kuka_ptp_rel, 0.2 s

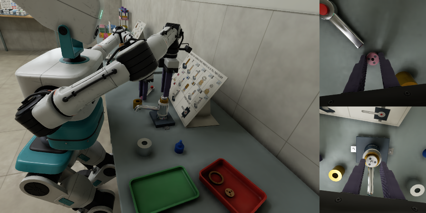R joints 123 -1 -98 70 124 -94 60, 427 58 164, 0 0 -100, 18 -98 0, 34. L joints 131 65 -123 132 106 -83 94, 326 260 19, 0 0 -100, 53 -85 0, 27. Torso joints 216. Base. Camera 329 -649 530, 10 84 -53, 99 -6 9

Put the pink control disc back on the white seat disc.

R: PTP_REL {A1 1.47, A2 2.25, A3 -0.25, A4 -0.31, A5 1.03, A6 -1.65, A7 -0.23}
R: GRIP(44.7)
L: PTP_REL {A1 3.03, A2 -1.89, A3 2.53, A4 -2.23, A5 5.12, A6 -2.89, A7 -1.21}
L: GRIP(0.0)
